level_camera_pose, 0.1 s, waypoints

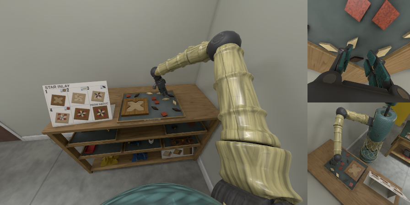R 94 535 828, 34 93 15, -43 1 90, 43. Camera 612, 0 62 78, 100 0 0
R524634457534593515457501590043

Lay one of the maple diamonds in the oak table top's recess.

R529634455534593515458501591043
